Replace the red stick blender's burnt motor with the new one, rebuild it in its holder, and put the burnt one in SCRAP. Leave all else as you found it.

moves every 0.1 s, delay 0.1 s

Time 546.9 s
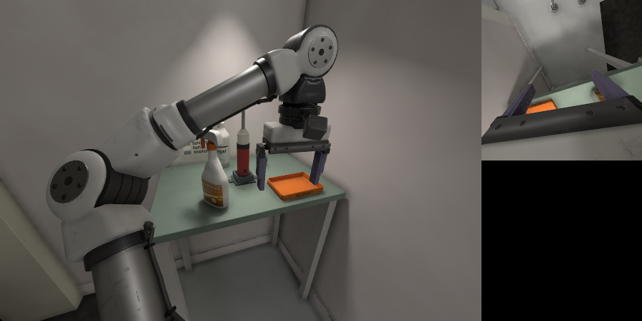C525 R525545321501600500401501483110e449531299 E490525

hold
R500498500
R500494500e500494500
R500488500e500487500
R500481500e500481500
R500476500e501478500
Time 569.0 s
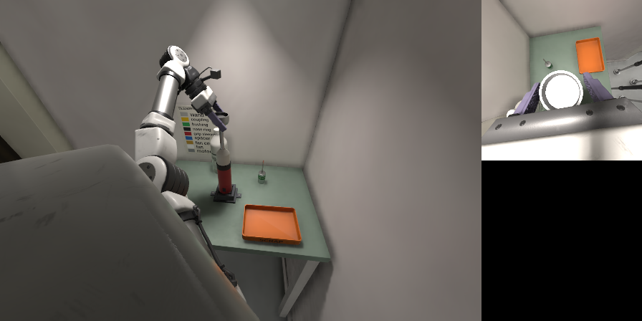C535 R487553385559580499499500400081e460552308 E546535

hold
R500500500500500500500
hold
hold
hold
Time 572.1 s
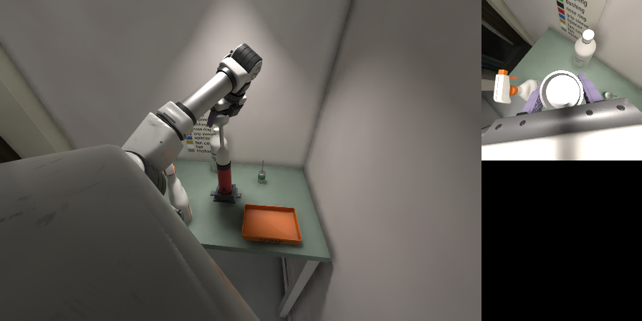C535 R479553389460581542571499570062e454544299 E546535

R499500499500500501519
hold
R500500500
hold
hold
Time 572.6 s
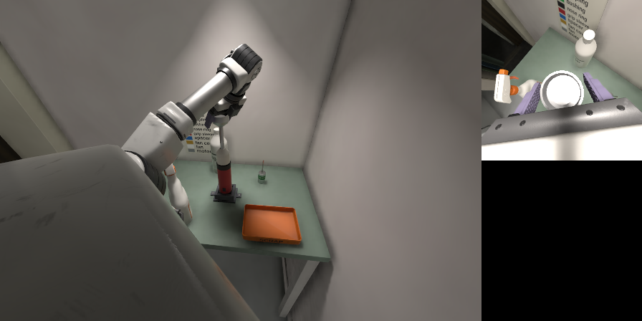C535 R479553389459581542571499570081e454544299 E546535

hold
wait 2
R501500501499510500500
R502501502499522500500
R504501503500537500500
R507501504500549500500
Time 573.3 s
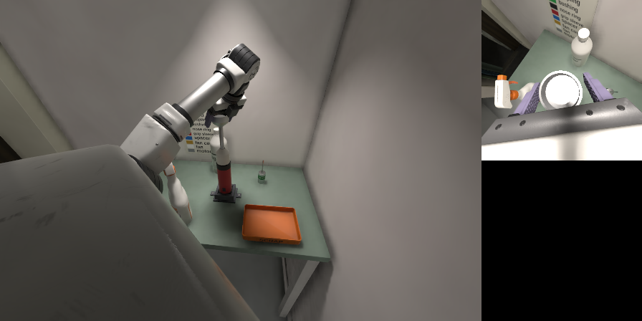C535 R480553389465581547580500560081e451545297 E546535

R509501503500556499500
R509500501499557499500
R509500499500557500500e493532505
R509500497500557500500
R509501496500558500500
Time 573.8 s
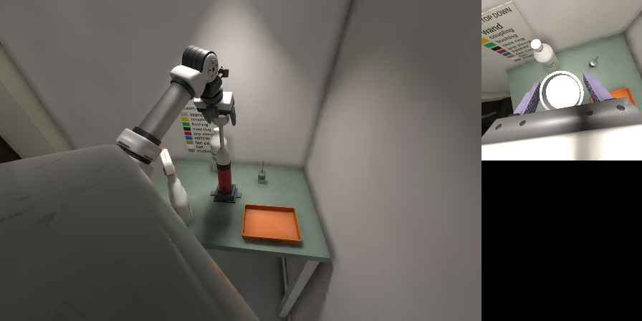C535 R484553390517581556596500472081e442559292 E546535

R507500494500558500500
R506501492500557500500e525486524
R504500491500555500500e531468521
R502499493500544500500e533466519
R500498495500531500500e531476516
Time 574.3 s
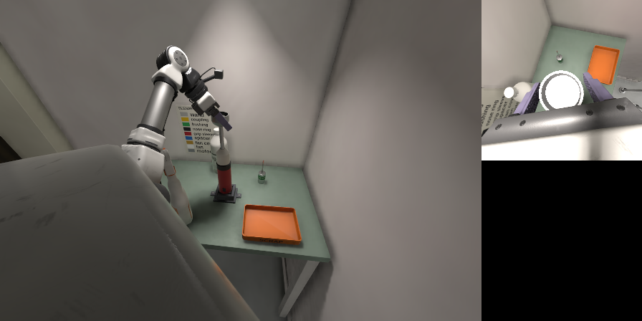C535 R487553387557581516528500404081e451558303 E546535

R499499497500516500500e519490511
hold
hold
R500500500
R500500500500500500473
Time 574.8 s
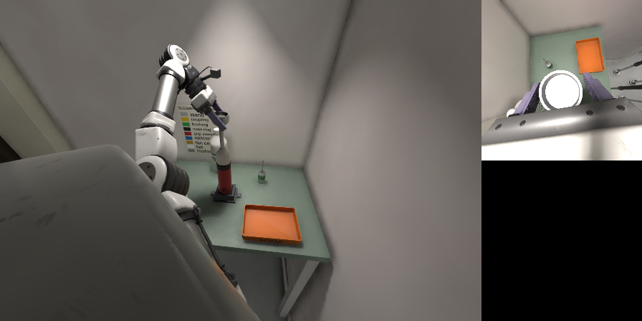C535 R487553385559581500500500400081e460551308 E546535

hold
R500500500
hold
hold
hold
hold
